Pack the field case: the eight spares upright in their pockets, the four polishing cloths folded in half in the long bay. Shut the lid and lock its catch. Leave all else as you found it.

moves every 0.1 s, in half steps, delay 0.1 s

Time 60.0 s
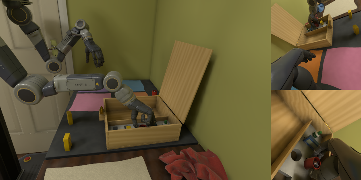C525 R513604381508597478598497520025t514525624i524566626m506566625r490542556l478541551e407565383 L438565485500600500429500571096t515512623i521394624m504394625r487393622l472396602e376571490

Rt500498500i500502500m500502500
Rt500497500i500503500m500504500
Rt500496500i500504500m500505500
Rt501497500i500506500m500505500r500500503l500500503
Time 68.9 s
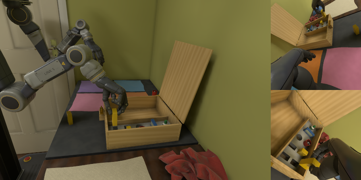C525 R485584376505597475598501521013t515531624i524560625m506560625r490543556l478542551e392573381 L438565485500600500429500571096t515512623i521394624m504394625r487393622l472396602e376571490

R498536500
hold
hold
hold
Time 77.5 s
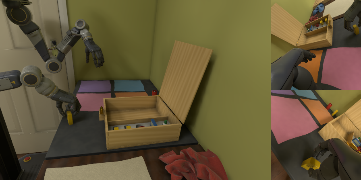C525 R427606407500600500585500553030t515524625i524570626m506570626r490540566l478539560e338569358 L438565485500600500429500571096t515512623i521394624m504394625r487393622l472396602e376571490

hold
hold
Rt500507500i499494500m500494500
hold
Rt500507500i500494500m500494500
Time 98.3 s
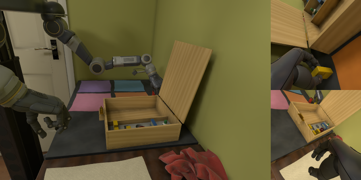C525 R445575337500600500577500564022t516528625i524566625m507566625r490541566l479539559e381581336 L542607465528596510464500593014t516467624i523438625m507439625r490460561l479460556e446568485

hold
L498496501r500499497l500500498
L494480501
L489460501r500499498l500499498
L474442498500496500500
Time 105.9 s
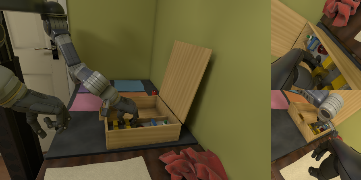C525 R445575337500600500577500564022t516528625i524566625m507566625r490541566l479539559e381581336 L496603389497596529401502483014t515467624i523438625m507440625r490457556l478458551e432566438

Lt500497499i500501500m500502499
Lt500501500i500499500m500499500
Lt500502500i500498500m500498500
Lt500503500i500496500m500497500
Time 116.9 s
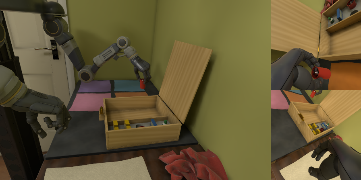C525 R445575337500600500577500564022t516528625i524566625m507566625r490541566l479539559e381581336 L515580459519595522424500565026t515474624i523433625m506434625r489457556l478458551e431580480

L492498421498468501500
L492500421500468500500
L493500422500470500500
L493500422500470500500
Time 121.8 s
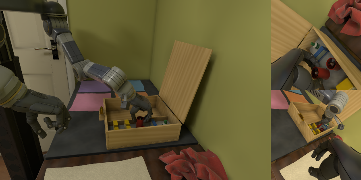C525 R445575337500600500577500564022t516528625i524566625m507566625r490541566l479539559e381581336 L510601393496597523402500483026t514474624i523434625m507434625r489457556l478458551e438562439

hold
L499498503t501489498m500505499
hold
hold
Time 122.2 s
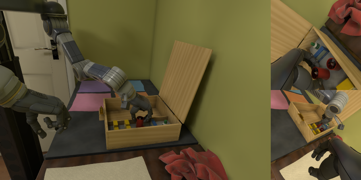C525 R445575337500600500577500564022t516528625i524566625m507566625r490541566l479539559e381581336 L511601393496597523402500483026t514475624i523434625m507434626r489457556l478458551e438562439

hold
L497500504
L497502504t502489498
L499506503
L498510501
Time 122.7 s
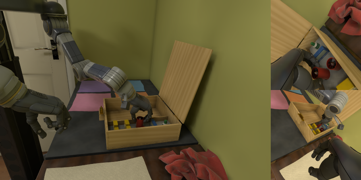C525 R445575337500600500577500564022t516528625i524566625m507566625r490541566l479539559e381581336 L510602393496597523402500483026t514474624i523434625m507434626r489457556l478458551e438562439

L498508501
L496504502
L497502504
hold
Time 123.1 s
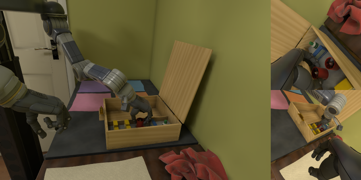C525 R445575337500600500577500564022t516528625i524566625m507566625r490541566l479539559e381581336 L510604393496597523402500483026t514474624i523433625m507434626r489457556l478458551e438562439

hold
L498498501
Lt502491498i500504499m499504498
Lt501497500i500501500m500502500
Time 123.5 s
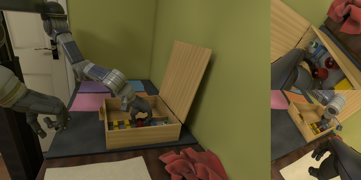C525 R445575337500600500577500564022t516528625i524566625m507566625r490541566l479539559e381581336 L510604393496597523402500483026t514474624i523433625m507434626r489457556l478458551e438563439

Lt500501500i500499500m500499500
Lt499502500i500498500m501497500
Lt499503500i500497500m500496500
Lt500504500i500496500m500496500
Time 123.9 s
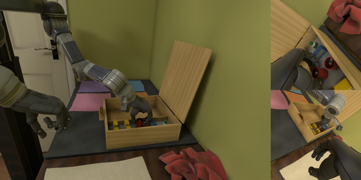C525 R445575337500600500577500564022t516528625i524566625m507566625r490541566l479539559e381581336 L510604393496597523402500483029t515476625i524432625m507432626r489457556l478458551e438562439

Lm500495500r500501501l500501501
Lt500502500l500500503
Lr500502506l501502505
Li500499501r500501504l501501503
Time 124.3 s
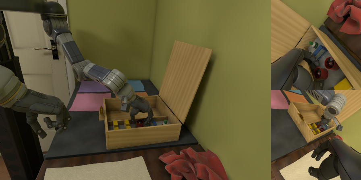C525 R445575337500600500577500564022t516528625i524566625m507566625r490541566l479539559e381581336 L510604393496597523402500483037t515480625i524428625m507427626r490458557l478459552e438562439

Lm499500500r500502507l501502505
Li500499500l501501504
Lr500501505l501501503
Ll500500502
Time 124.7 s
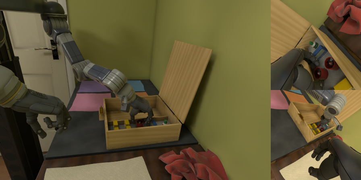C525 R445575337500600500577500564022t516528625i524566625m507566625r490541566l479539559e381581336 L510604393496597523402500483039t515480625i524427626m506426626r490460564l479461558e438562439

hold
L499496503
R499498507500498500500 L499480503
R501498511500496500500e495494491 L499458503
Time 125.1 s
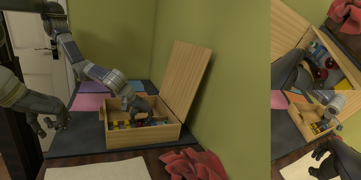C525 R445575337500600500577500564022t516528625i524566625m507566625r490541566l479539559e381581336 L510603393496597523402500483039t515480625i524427625m506426626r490460566l478461560e438562439

R504498516500494500500e493492486 L498436501
R503496519500492500500e495492487 L497420504501502502500
R505496522500490500500e500492487 L498422517501506502500
R505496522500490500500e499492485 L499436532500512500500
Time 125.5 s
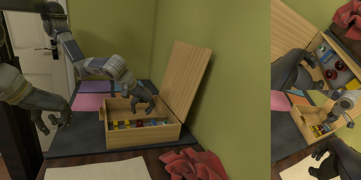C525 R446574340500600500574500568022t516528625i524566625m507566625r490541566l479539559e380579334 L510589393496597523401500484039t515480625i524427625m506426626r490460566l478461560e440560438

R505496522500490500500e499492485 L498462548498520501500
R505496522499492498500e499490485 L499482559496528502500
R505496522499492498500e499490485 L500492568496532500500
R505496522500490500500e502488486 L498496569496532500500
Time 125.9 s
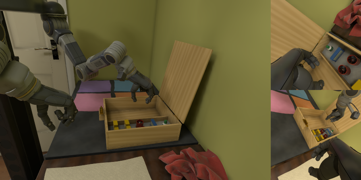C525 R447574345500600499569500573022t516528625i524566625m507566625r490541566l479539559e380577331 L511582404499598522400499501039t515480625i524427625m506426626r490460566l478461560e440565446

R507496521500490500500e503488485 L498496569498530501500
R506498520500490500500e503488485 L500496570498530501500
R504498520502490499500e504488482 L500496570496532502500
R504496520500492500500e504488482 L500496570496532502500
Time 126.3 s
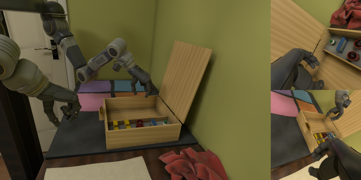C525 R449574349500600500563500578022t516528625i524566625m507566625r490541566l479539559e380575328 L511581419504598519403499525039t515480625i524427625m506426626r490460566l478461560e437573458

R505496522500492500500e507486483 L500496570498532501500
R507496521500492500500e507486483 L499496571498532501500
R506496520500490500500e507486483 L499498571496532502500
R505496522500490500500e506486481 L500496568496530502500
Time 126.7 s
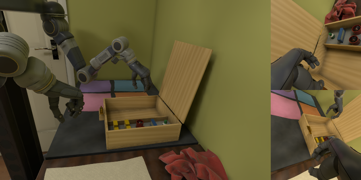C525 R450573353500600500558500582022t516528625i524566625m507566625r490541566l479539559e381572324 L511580434507599516412499548039t515480625i524427625m506426626r490460566l478461560e434578467

R505496522500492500500e509484482 L500496570496530500500
R506496520502492499500e508486485 L500496568496530500500
R504498516502492499500e508490489 L499496555498526501500
R502498512499494498500 L498498539500518500500
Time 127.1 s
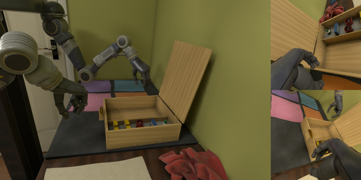C525 R452572357500600500552500585022t516528625i524566625m507566625r490541566l479539559e383568320 L512580448510599510425500566039t515480625i524427625m506426626r490460566l478461560e433579475

L498498522500510500500
hold
hold
hold
hold
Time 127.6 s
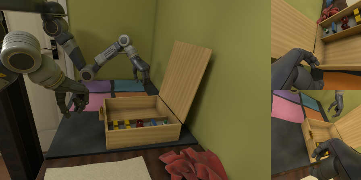C525 R452572358500600500550500586022t516528625i524566625m507566625r490541566l479539559e384568319 L512579452510599510430500571039t515480625i524427625m506426626r490460566l478461560e434578477

hold
L498500501
hold
L498500501
L498500501
hold
R498498505t499496499i500504500m500504500 L498500501t500504500i500496500m500496499
R502498521500496500500t499488499i500512500m500512500 L501502506498502501500t500509500i500491500m500491499
R505500540500492500500t500484499i500516500m500516500 L504504512499506503500m500492500
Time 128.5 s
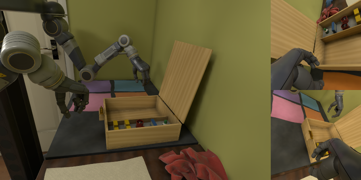C525 R452572358500600500550500586023t515527625i524566625m507566625r490541566l479539559e384568319 L512580452510599510430500571040t515481625i524426625m506426626r490460566l478461560e433579477

R511500564500490500500t500487500 L508506519499510503500
R516498582500488500500 L508510523498512501500
R518498590500486500500 L509512525498514501500
R516498591500484500500 L509510525497514504500
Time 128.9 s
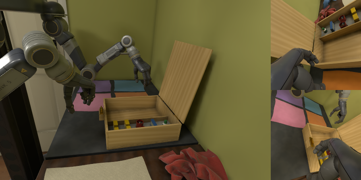C525 R455572371500600500544500590054t515512624i524582625m507582625r490541566l479539559e392567320 L513581455509599508434500576056t514489625i524418625m506418626r490460566l478461560e435578478

R515500589500484500500e572484508 L509510525497514504500
R517500588502486499500e572482512 L508510523499514503500
R517498588502486499500 L508510523499514503500
R514498587501486497500 L509510522499514503500
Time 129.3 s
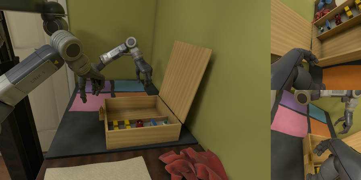C525 R459572391499600500533501594056t515511624i524582625m507582625r490541566l479539559e408564321 L516584460508600506443499582056t514489625i524418625m506418626r490460566l478461560e437576481

R515498589501486497500 L510512524499514503500
R515500589502484499500 L509510522499514503500
R517500588500484500500 L508510523499514503500
R516498586500486500500e567474546 L508510523496514502500
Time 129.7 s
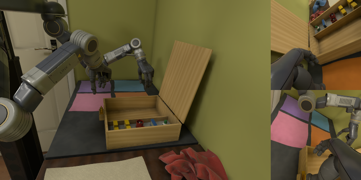C525 R463572411500600500522500598056t515511624i524582625m507582625r490541566l479539559e425561329 L518587465506600505452499588056t514489625i524418625m506418626r490460566l478461560e440573483

R516500586502486499500e560474550 L509510522496514502500
R516504586502486499500 L509510522499514503500
R520510585502484499500 L508510523499514503500
R523516583502484499500 L508510523499514503500
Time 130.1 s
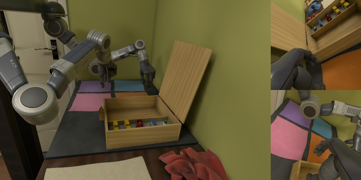C525 R467573430499600499510501599056t515511624i524582625m507582625r490541566l479539559e439555341 L521589470504600502462499593056t514489625i524418625m506418626r490460566l478461560e444570486

R525520582502486499500 L508512520499514503500
R527522581501486497500 L508510520499514503500
R526524579501484497500e529480568 L508512519499514503500
R526526579502484499500e524480571 L507512517499514503500
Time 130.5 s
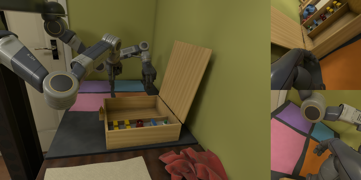C525 R473577449499600499499501600056t515511624i524582625m507582625r490541566l479539559e447552357 L523592475502600501473499596056t514489625i524418625m506418626r490460566l478461560e448566489

R527528576502484499500e519482578 L506514515498512501500
R526530575502486499500e512482579 L507518512498510501500
R520548560502488499500 L506526511
R514566540 L505532509500502500500
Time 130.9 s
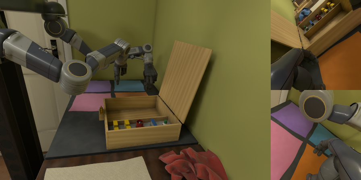C525 R479584466499600500487500599056t515511624i524582625m507582625r490541566l479539559e452547374 L525596479500600500482500598056t514489625i524418625m506418626r490460566l478461560e451561492

R508580520501498497500 L502538504
R504582507 L502536499
R501570502 L501528497
R500548500 L499520498
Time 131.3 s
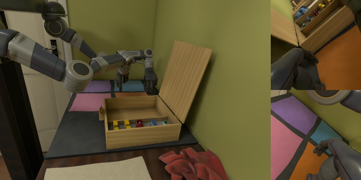C525 R482600473500600500483500599056t515511624i524582625m507582625r490541566l479539559e449551382 L526604480500600499483500599056t514489625i524418625m506418626r490460566l478461560e451561492

R498524501500500500500 L497510499
hold
hold
hold
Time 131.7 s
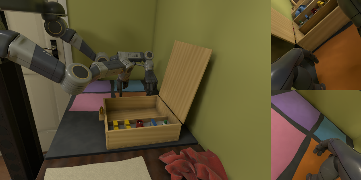C525 R482608473500600499483500599056t515511624i524582625m507582625r490541566l479539559e447554384 L526607480500600500483500599056t514489625i524418625m506418626r490460566l478461560e451561492

hold
hold
R498498496 L498496496
L497496495
hold
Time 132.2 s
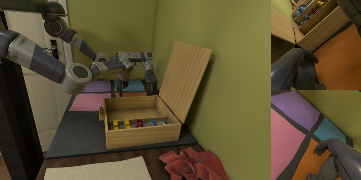C525 R482607473500600500483500599056t515511624i524582625m507582625r490541566l479539559e447554383 L526607480500600500483500599056t514489625i524418625m506418626r490460566l478461560e451561492

hold
hold
R496502497 L497502499
R497508499 L497508499
R497514499 L497514499
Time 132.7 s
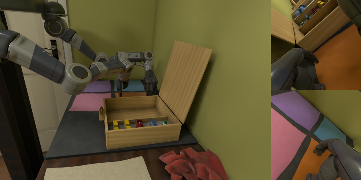C525 R482608473500600500483500599056t515511624i524582625m507582625r490541566l479539559e447554383 L526608480500600500483500599056t514489625i524418625m506418626r490460566l478461560e451561492

R497520499 L498518496
R497522499 L498520496
R497520499 L498520496
R497520499 L496520497
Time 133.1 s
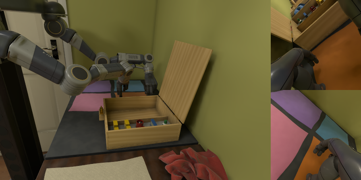C525 R482612473500600500483500599056t515511624i524582625m507582625r490541566l479539559e446555384 L526612480500600500483500599056t514489625i524418625m506418626r490460566l478461560e451561492

R497520499e498500505 L496518497
R497516499e500498504 L497516499
R499510498 L499510498
R497504499
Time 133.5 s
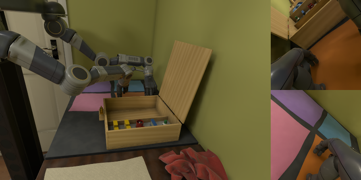C525 R482617473500600500483500599056t515511624i524582625m507582625r490541566l479539559e446556385 L526617480500600500483500599056t514489625i524418625m506418626r490460566l478461560e451561492

L496500497
hold
Ri500501501
Rt500505500i500496500m500496500 L497500499t501494500i500504500m500504500
R496502497t500513500i500488500m500488500 Lt500486500i500512500m500512500
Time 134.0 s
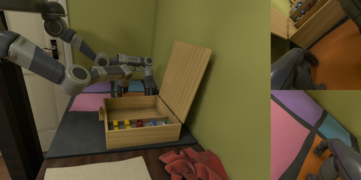C525 R482617473500600500483500599055t515511624i523582625m507582625r490541566l479539559e446556386 L526617479500600500483500599057t515489625i524418625m506418625r490460566l478461560e451561492

R498504496 L497502499i500512500
R498504496t500511500i500488500m500490500 Lt500496500i500504500m500505500
Rt501504500i500498500m499500500 Lt501494499i500501500m500502499r500500499l501500499
Rt501509498i500496499m500498499r500500497l500500498 Lt501489498i500503500m500503499r500500497l501500497
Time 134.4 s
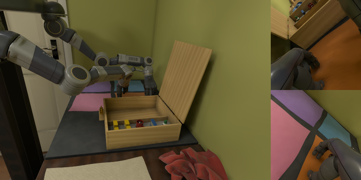C525 R482617473500600500483500599037t515520625i524574626m507570625r490541566l479539559e446556386 L526617480500600500483500599038t515481625i524429625m506428626r490460566l478461560e451561492

Rt501511498i499494499m500496499l501500497 Lt501488498i499505499m500504499
Rt501511498 Lt501489498m500504499r500500497
Rr500500497l501501497 Lt500494499i499506499m500504499r500500497l501499497
Rt500504499i500493499m500498500
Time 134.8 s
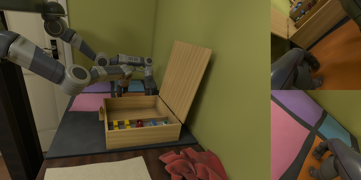C525 R482617474500600500483500599024t516530623i524573625m506567624r491540563l479539557e445556386 L526617479500600499483501599025t516471623i523430625m506431624r490460563l479461557e451561492

Ri500493499m500498500r499500497l500500498 Lt500497500m500503500r500500497
Rt499493502i500496500m500503501r499500505l500499504 Lt500497500i500505500m500503500r500499497l500500498
Ri500497500 Ll500500498
Ri500496500r500500505 Lt500500501r500499497l500500498
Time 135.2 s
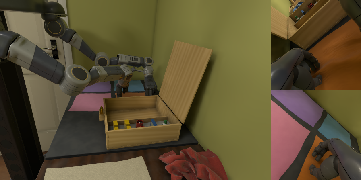C525 R482617474500600500483500599020t515532623i524571625m506565624r490540561l479540555e445556386 L526617479500600499483501599018t516467623i523432625m506434624r490460560l479460554e451561492

R499498498500500500500 L497498499500500500500i500504499r500499498l500499499
Li500505499m500501500
Rt500498500i499496499 Lt500499500r500499500
Rt500498500 Lm500502501
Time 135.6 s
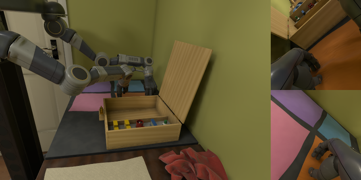C525 R482617474499600501483499599026t515526624i524568626m506568625r490540566l479539559e445556386 L526617479500600499483501599015t516466623i523436625m506436624r490459557l478459552e451561492

Lt500499499i500502500
Rt500498500i500501500
Ri501502500 Lt499500500r500500501l500500501
Lt499502501i500500501r500500502l500501502
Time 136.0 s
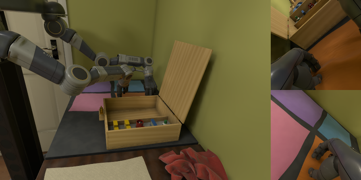C525 R482617474500600500483500599026t515525624i523566625m506568625r490540566l479539559e445556386 L526617479500600499483501599012t516465623i523439625m506438625r490458558l478459552e451561492

R497500499 Li500499500r500500503
R497502499 L497500499t500502501i500499500r500501503l501501503
R496504497i500501501 L497504499r500501503
hold
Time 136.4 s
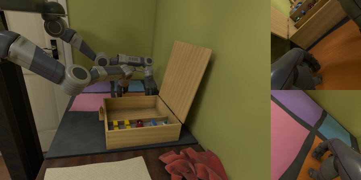C525 R482617474500600500483500599028t515524624i524567625m506568625r490540566l479539559e445556386 L526617479500600499483501599014t515467624i523439625m506438625r490459561l479460555e451561492

Rt501500501 Lr500500502l500500502
Ri500501500
hold
Rt501504500i500497500m500497500 Lt500501500i500501500
Rt500506499i500496500m500496500 Lt500496499i500503500m500502499l500500499
Rt500507499i500495500m500496500 Lt501493498i500504499m500504499r500500497l500500498
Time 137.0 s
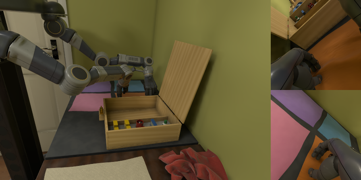C525 R482617474500600500483500599027t515525625i524567625m506568625r490540566l479539559e445556386 L526617479500600499483501599014t515467624i523439625m506438625r490459563l479460558e451561492

R497506499i500495500m500496501 Lt501492498
Rt500502500i500494500m500496501 L497504499l501499498
Ri500494500m500495500 Li499503499r500500497l501499498
Ri499493499m500494499 Lm500501500l501499498
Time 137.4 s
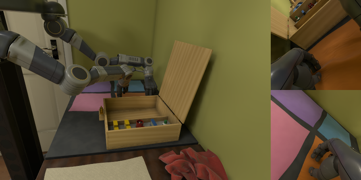C525 R482617474500600501483499599019t515529624i524564626m506563626r490540566l479539559e445556386 L527617479500600499483501599004t516460622i524441624m506441624r490459561l478460555e452560492

Ri499498499m500494499 Li499503500r500499497l500500498
Rm500495500 Lt500498500l500500498
Rm500495500 Li500504500m500502500r499499498l500500498
Rm500495501 Li500504499r499499498l500499498
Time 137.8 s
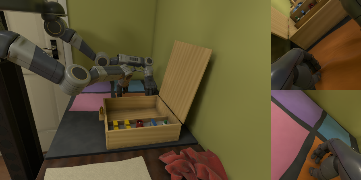C525 R482617474500600501483499599016t514528625i524562626m506556625r490540566l479539559e445556386 L527617479500600499483501599003t516459622i523441625m506442624r491458558l479459553e452560492

Rm500495500 Lt500498500i500505499
Rm500495500 Lt500498499m500502499r500499499
Rt501504500m500498499 Lt500497499i499505499m500502499
Rt501509498i500496499m499496498r500500498l500500499 Lm500503499
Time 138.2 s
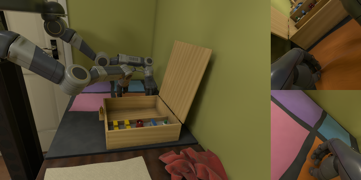C525 R482617474500600501483499599013t514528625i523561625m507551626r490540566l479539559e445556386 L527617479500600499483501599000t516457622i524442625m506443624r490457556l478458551e452560492

Rt502513497i499494499m499495497r500500497l500500497
Rt501512497l501500497
Rm500496498r500500497 Li499504499
Rt501507498r500500497l501501498
